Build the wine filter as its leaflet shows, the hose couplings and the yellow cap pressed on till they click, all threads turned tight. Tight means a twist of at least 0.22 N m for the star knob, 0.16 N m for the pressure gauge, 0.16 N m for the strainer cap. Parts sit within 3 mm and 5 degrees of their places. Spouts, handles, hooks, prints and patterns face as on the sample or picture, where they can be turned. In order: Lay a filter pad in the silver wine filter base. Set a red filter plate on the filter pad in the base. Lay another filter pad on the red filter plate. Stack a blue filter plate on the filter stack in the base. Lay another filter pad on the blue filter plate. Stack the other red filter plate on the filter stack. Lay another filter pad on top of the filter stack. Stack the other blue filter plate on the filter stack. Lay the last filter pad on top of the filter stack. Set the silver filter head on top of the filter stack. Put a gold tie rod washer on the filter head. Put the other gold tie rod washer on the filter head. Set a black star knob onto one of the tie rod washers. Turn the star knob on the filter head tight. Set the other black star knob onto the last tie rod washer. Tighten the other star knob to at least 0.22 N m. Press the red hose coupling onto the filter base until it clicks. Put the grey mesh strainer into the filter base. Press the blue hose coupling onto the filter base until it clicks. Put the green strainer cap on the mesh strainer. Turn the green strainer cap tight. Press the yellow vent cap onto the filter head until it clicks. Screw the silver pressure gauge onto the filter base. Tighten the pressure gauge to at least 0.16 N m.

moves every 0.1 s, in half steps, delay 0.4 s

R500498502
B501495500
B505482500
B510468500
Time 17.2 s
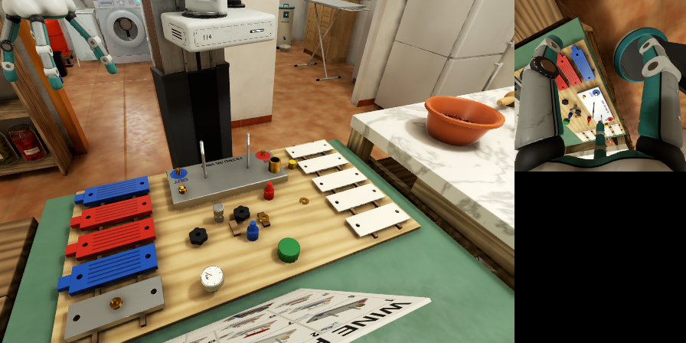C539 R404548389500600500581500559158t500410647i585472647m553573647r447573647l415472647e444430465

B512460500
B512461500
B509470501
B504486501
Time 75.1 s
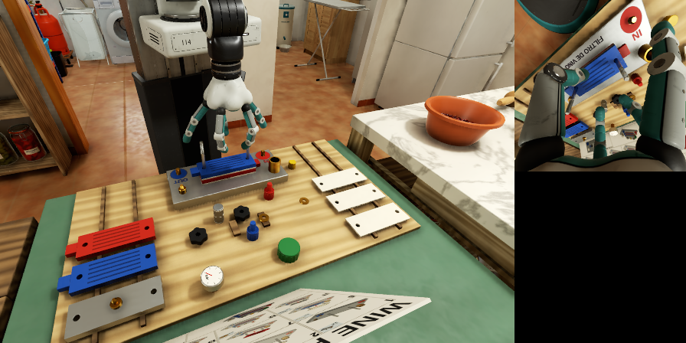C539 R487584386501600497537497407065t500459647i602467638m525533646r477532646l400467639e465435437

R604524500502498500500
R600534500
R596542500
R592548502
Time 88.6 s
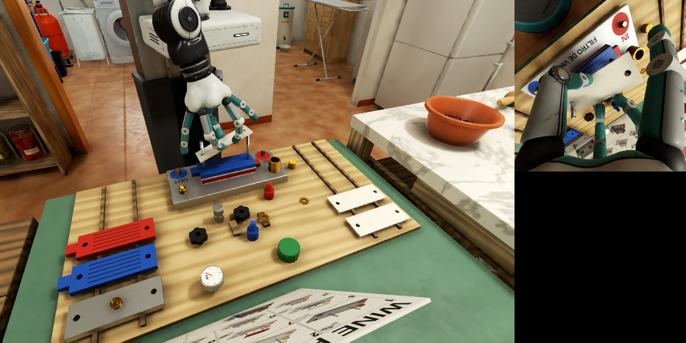C539 R483586386529596494540482410046t500469645i595469642m518526645r482524645l405469643e455435434

R500492500503504514500i515495489l486495489
Ri508497494l492497494
Ri505498496
Rt500499500m501501500r499501500
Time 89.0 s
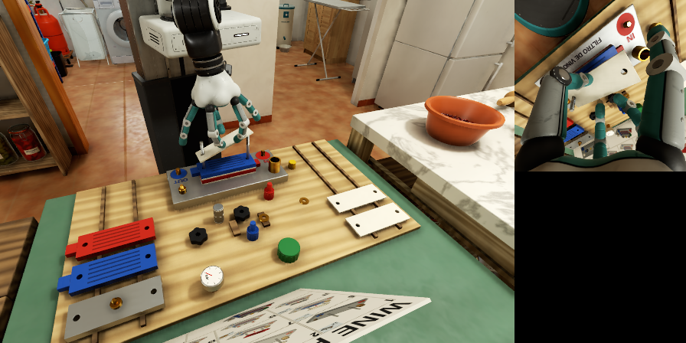C539 R484584386514599500540495409049t500467646i601467639m519526646r481526646l399467638e459435436

Rt500495500m503504500r497504500
Rt500493500m504506500r496505500
hold
hold
hold
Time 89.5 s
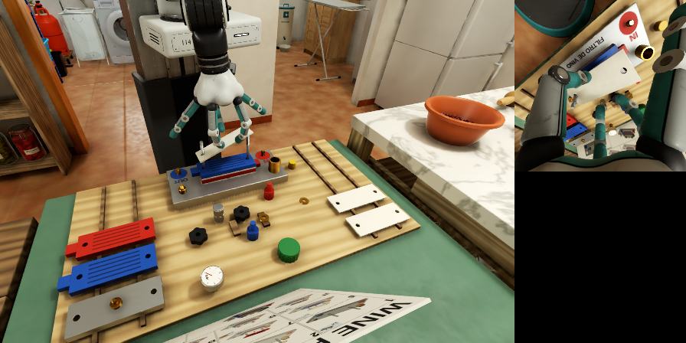C539 R484583386509600500539497408055t500464647i613463629m521529646r479529646l387463629e461435437

Rr500501500
hold
hold
R498498500500500498500
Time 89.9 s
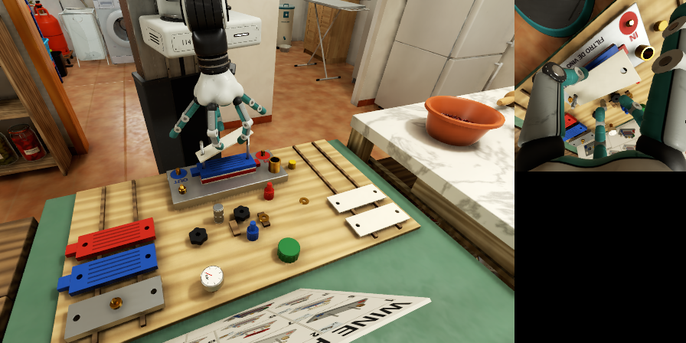C539 R484583386509600500539497408069t500457647i613463629m525534646r475534647l387463629e461435437

R496500500500500494500
R494502502502498490500
R490504502501498486500
R490504502501498482500
R490504502501496480500
R488506502501496480500
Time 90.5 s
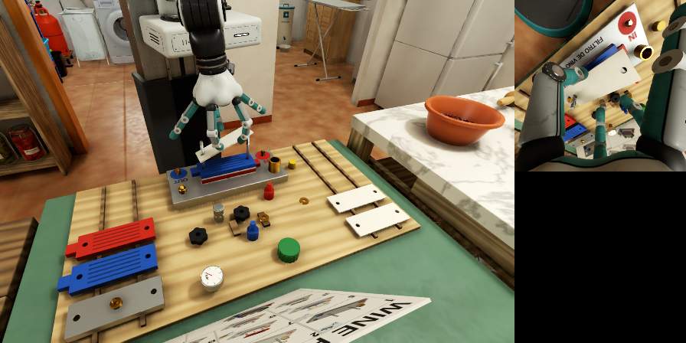C539 R483584386512599501539496408069t500457647i613463629m525535646r475534647l388463629e460435437

R490506500501498480500
R494506502499498484500
R496506502500498490500
R498508502500500494500
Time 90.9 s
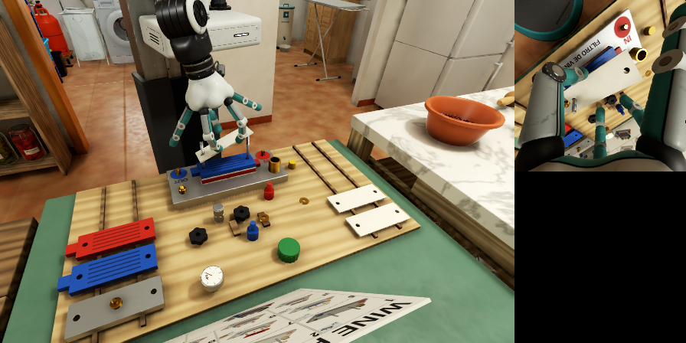C539 R482585386525597502541491409069t500457647i613463629m525535646r475534647l388463629e457436434

R502510500
R504512502
R504510502
R502506502
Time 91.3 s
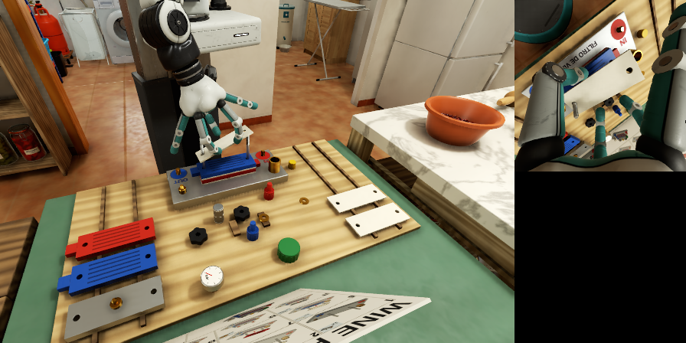C539 R481586386535594503541488409069t500457647i613463629m525535646r475534647l388463629e453437431

R500504502
hold
hold
hold
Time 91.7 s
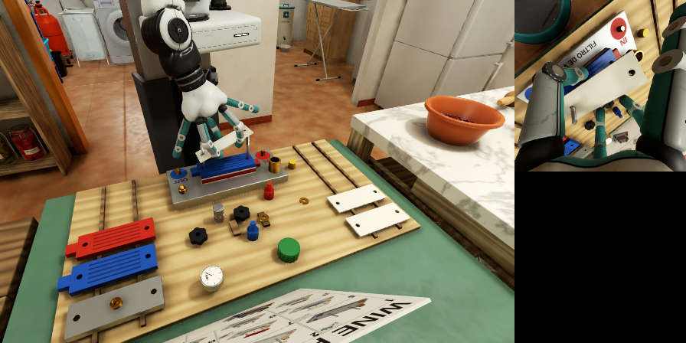C539 R482589386536593503540487409069t500457647i613463629m525535646r475534647l388463629e454439429

R500500502t500501500r500499500
R500502502498500500500t500505499i499501501m498497500r502497499l501501501
Rt500502500m500499500r501499500l500500499
Rt500502500m499499500r501499500l500500499
R498498502t500499500i501499499
Rt500499500l499500500
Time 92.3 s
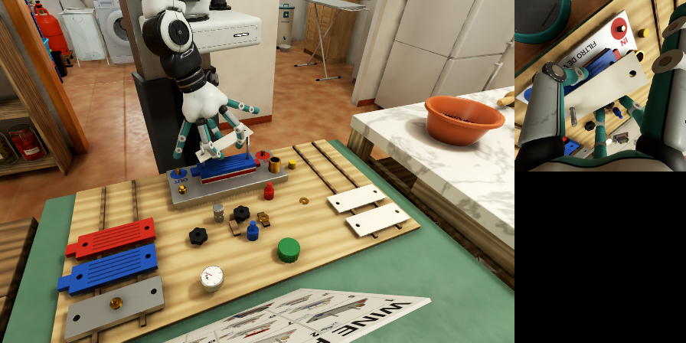C539 R482590386536593502540487409069t500458647i613463629m525535646r475534647l388463629e454439428

Rt500501500m500499500r500499500l499500500
Rt500504500m498496500r502496500
Rt500505500
Rt500503500m497497500r502497500
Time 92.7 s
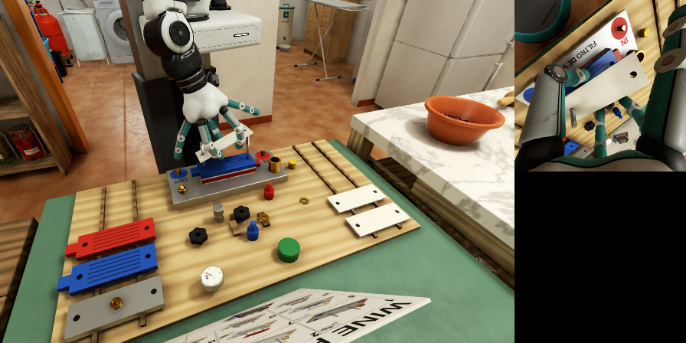C539 R482590386536593502540486409064t500460646i613464629m524533646r476533646l388464629e454439428

Rt500502499i499501501m499499499
Rt500506498i497501503m498497499r503497499l501500501
Rt500508497i494502506m497495498r504495498l505501504
Rl507502506
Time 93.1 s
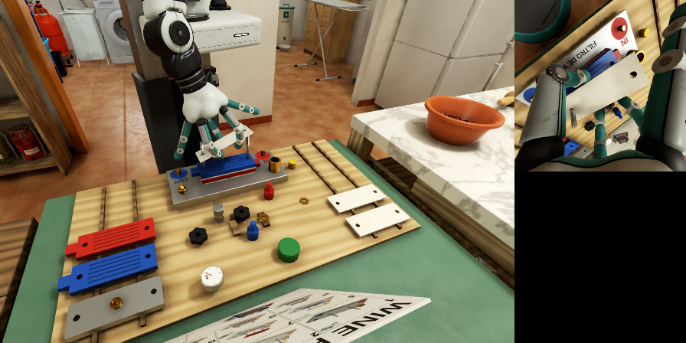C539 R482590386536593502540486409059t500463647i613463629m523531646r478530646l389464631e454439428

R498496502t500508497i494502505m497494498r503494498l507502505
R500494500500500502500i494502505l506502505
R500492500500500504500t500508498i494502505l505502504
R500492500498502504500i494502504m499495499l506502504
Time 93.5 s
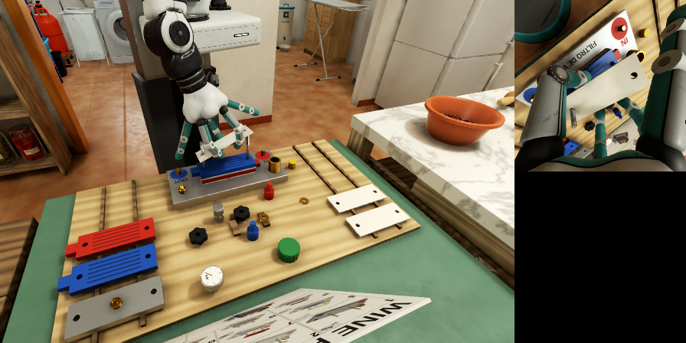C539 R482590386536593502540486409057t500464646i611464631m521530646r479529646l390464632e454439428

R500490502498502504500i497501502l502501501
R500490502500500506500t500509497i498501501m500495499r502495498l501500500
R500490500500500506500i496501502m501495499l502501501
R500488500500502506500t500507497m502496499l505501503
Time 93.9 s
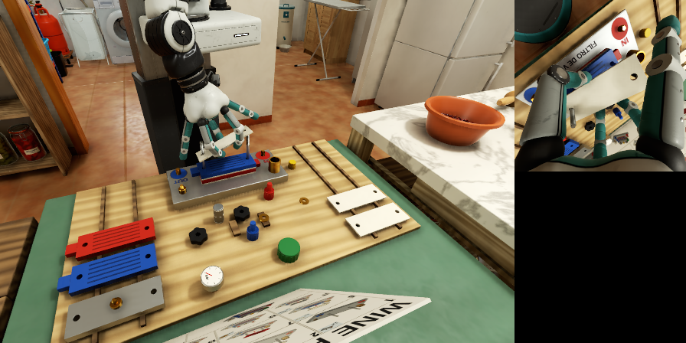C539 R483590386534594502540487409053t500465646i603466638m519528645r480528646l398467639e455439428

R500486500500502506500i495502503r502495498l505502503
R500488500498500506500t500506498i495502503m498497499r503496498
R500494502500500508500t500503500m497499500r502498500
R500492502500502508500l501500500
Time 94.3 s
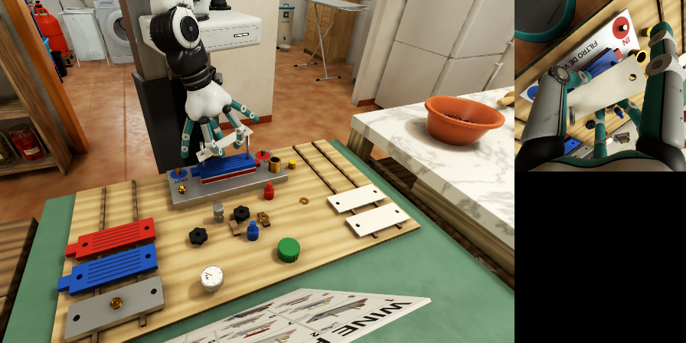C539 R483589386530595502540489409054t500464647i598468641m519528646r479528646l402468641e456438430

R500492502500502508500t500502500i500500499m500499501
R500492502500502508500t500499500i502499498r500499500l499499499
R500492500500502508500t500494502i519494487m502503501r498503501l480494486
R500492500500502508500i517495489
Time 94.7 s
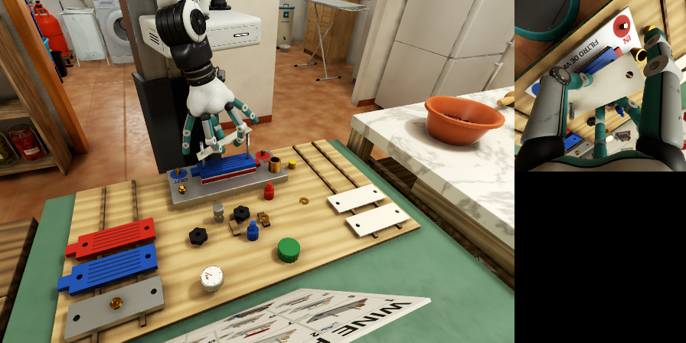C539 R483587386525597502540491409049t500469645i593470644m519526645r481527646l407470644e457437432

R500494500498502508500t500496501i512496491l487496490
R500494502498500508500i507497494r499501500l495498495
R500494502500500508500
R500494500500502506500i503499497l498499498
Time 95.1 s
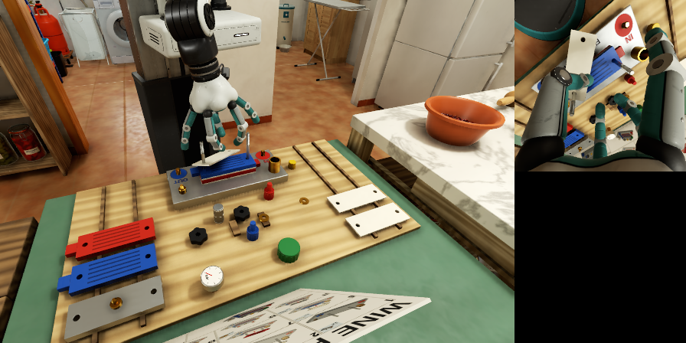C539 R483586385519598502539494408048t500468646i597468641m519526646r481526646l402468641e458436434

R500496500500502504500
Ri501500499
R498498502500500502500i502499498
hold
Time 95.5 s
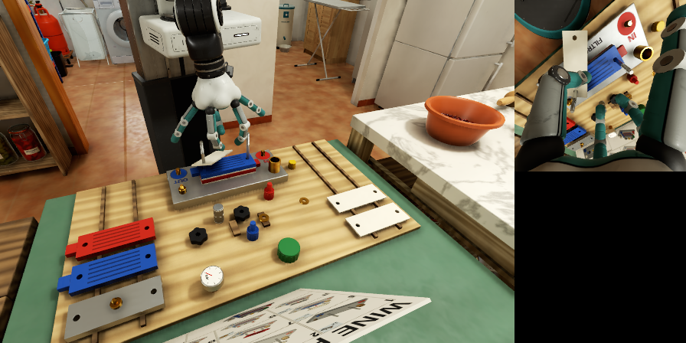C539 R483585385513599501539496408054t500464647i612463630m521528647r480528646l388464630e460436435

Ri503499497
hold
hold
R500498500
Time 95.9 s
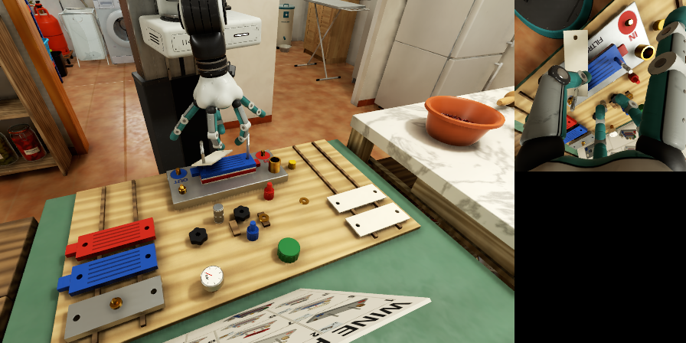C539 R484585385510599501538497407054t500464647i610464631m521528647r479528646l387463629e461436436

R500498496 B498501500
R502498492 B495501500
R504498490 B492502500
R505498484 B490502500
R507498480 B489503500
R509500478 B487503500
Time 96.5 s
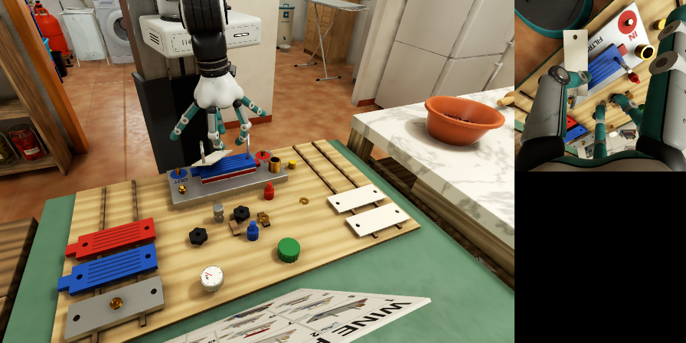C539 R484585385510599501538497407054t500464647i611464631m521528647r479528646l387463629e461436436

R509498476 B486503500
R509498476 B486504500
R509498474 B486504500
R511500476 B486503500
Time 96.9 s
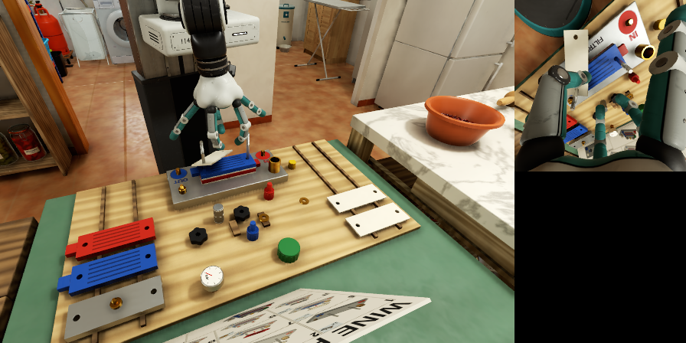C539 R483584385510599501538497407054t500464647i611464631m521528647r479528646l387463629e460437438

R507498478 B487503500
R505498480 B488503500
R505498484 B490503500
R506498488 B492502500
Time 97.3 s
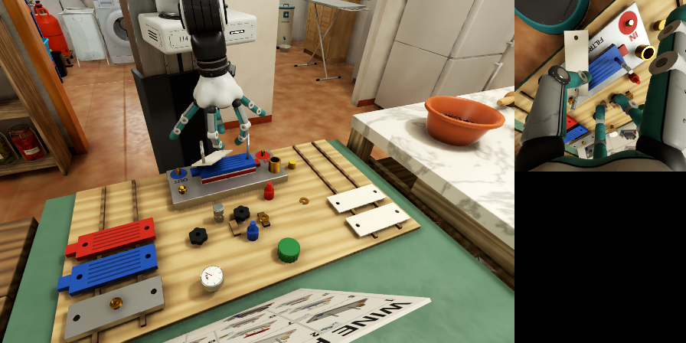C539 R484584385510599501538497407054t500464647i611464631m521528647r479528646l387463629e459439441

R504500490 B494501500
hold
R498498498
hold
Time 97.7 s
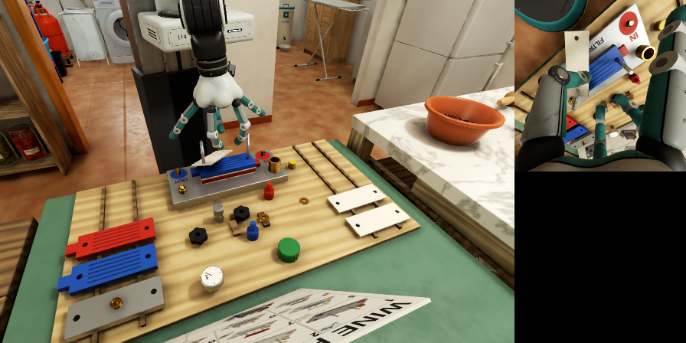C539 R483584386510599501538497407054t500464647i611464631m521528647r479528646l387463629e457441443

hold
hold
hold
hold
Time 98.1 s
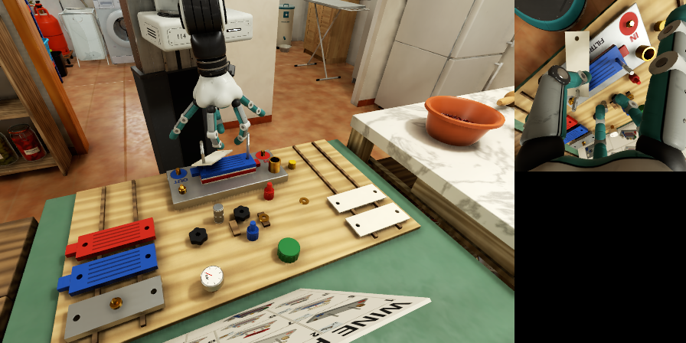C539 R483585386510599501538497407054t500464647i611464631m521528647r479528646l387463629e457441444

hold
Re498506506
hold
R498496502e496510512
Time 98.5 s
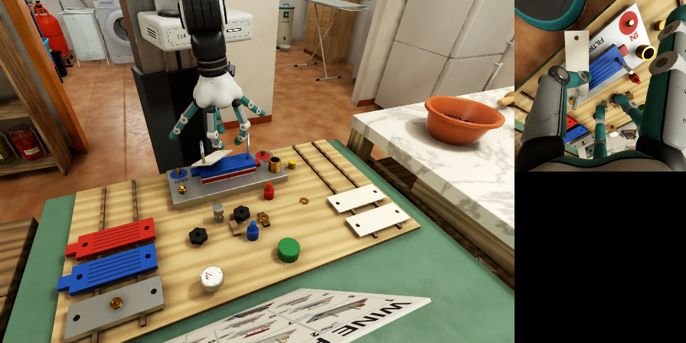C539 R483584386510599501538497407054t500464647i611464631m521528647r479528646l387463629e457441444

Re495512514
Re495514516
Re495514516
Re495518516
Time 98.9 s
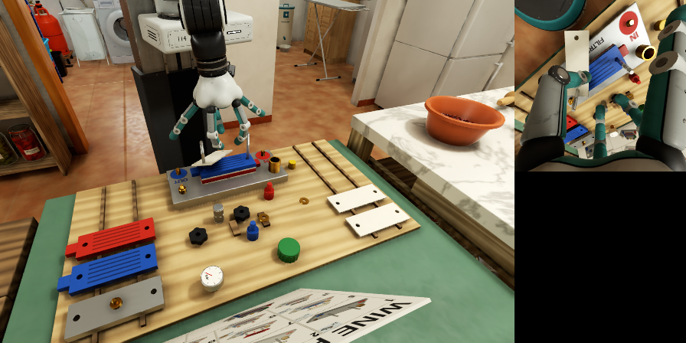C539 R483584386510599501538497407054t500464647i611464631m521528647r479528646l387463629e457442445

Re493520520
Re493522522
Re493524522
Re493526522
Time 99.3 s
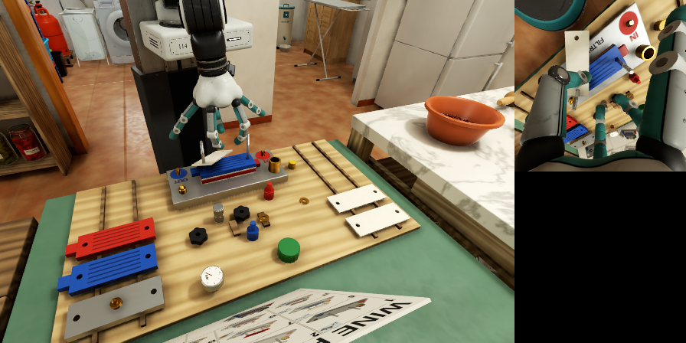C539 R483584386510599501538497407054t500464647i611464631m521528647r479528646l387463629e456445448

Re493528524
Re493528524
Re493528522
Re493528522
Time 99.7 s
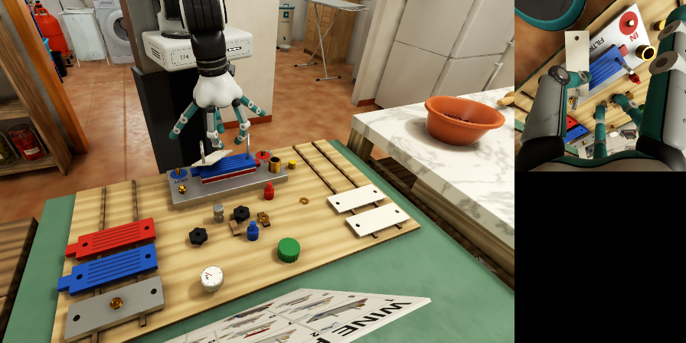C539 R483584386510599501538497407054t500464647i611464631m521528647r479528646l387463629e454450453

Re493530522
Re493532522
Re493532522
Re493532520
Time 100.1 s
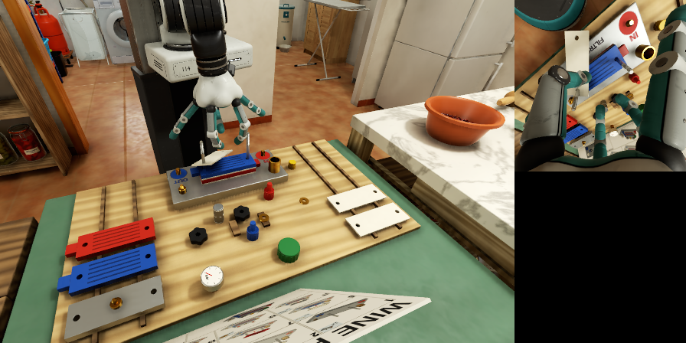C539 R483584386510599501538497407054t500464647i611464631m521528647r479528646l387463629e452456458

Re493532520
Re493534518
Re495534518
Re495534518
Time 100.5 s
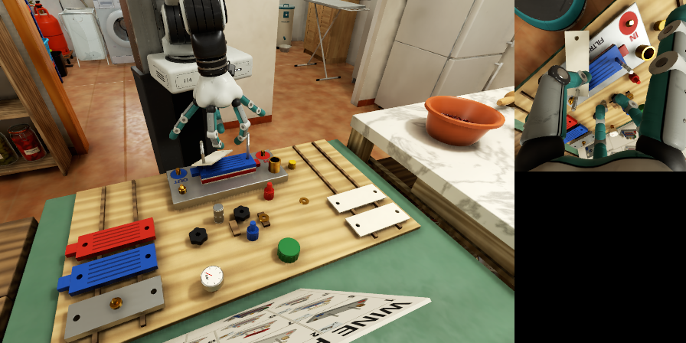C539 R483584386510599501538497407054t500464647i611464631m521528647r479528646l387463629e451462463

Re495534516
Re495534516
Re495534516
Re497534514
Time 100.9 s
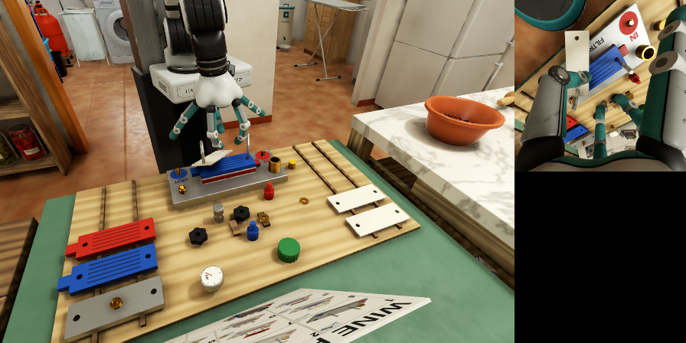C539 R483584386510599501538497407054t500464647i611464631m521528647r479528646l387463629e449470468

R498500500e496528510
Re498520506
Re498516504
hold
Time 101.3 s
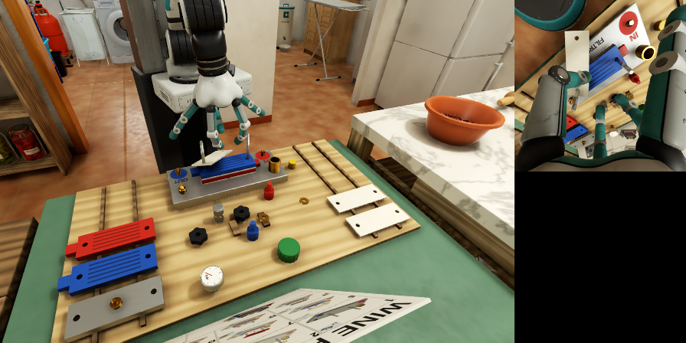C539 R483584386510599501538497407054t500464647i611464631m521528647r479528646l387463629e448477472

Re498510504
hold
hold
hold
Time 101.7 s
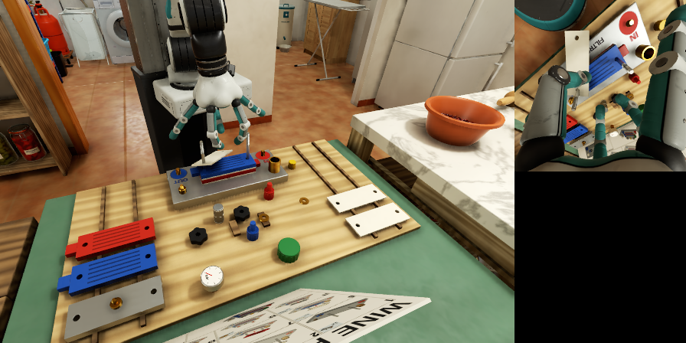C539 R483584386510599501538497407054t500464647i611464631m521528647r479528646l387463629e447482474

hold
R498500502500498500500t500497500m502503500r498502500
R498500504498494500500t500494500m504505500r496505500
R494504508492486498500t500494500m504505500r496505500
